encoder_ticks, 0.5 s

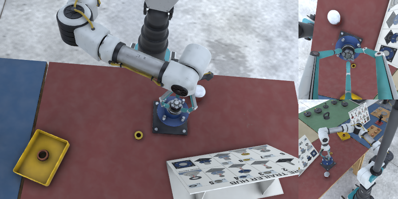R joints 103 6 -88 80 -83 94 -104, 492 142 151, 0 0 -100, 100 -3 0, 50, tips 0 -31 199, 27 16 200, -27 16 199. Torso joints 287. Base. Camera 942 42 1116, -42 0 -91, -19 98 9
3223,2114,1052,2959,1109,3123,868,50,0,-31,199,27,16,200,-27,16,199,287,0,0,2048

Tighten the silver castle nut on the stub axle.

3211,2111,1070,2958,1093,3141,353,18,0,-18,199,15,8,200,-15,9,199,287,0,0,2048
